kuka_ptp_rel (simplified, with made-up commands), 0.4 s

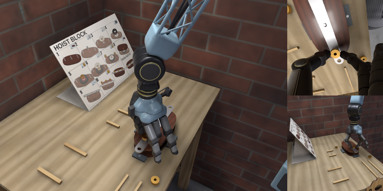R joints -11 37 20 120 -28 26 -122, 548 261 83, 0 0 -100, -100 10 0, 23, tips 0 -24 176, 30 110 169, 0 22 178, -30 99 173. Torso joints 621. Camera 160 645 688, 56 -54 -63, -68 -73 2

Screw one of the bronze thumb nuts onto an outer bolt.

PTP_REL {A1 -0.28, A2 0.40, A3 -0.28, A4 -0.06, A5 -0.25, A6 -0.36, A7 0.26}
GRIP(8.7)
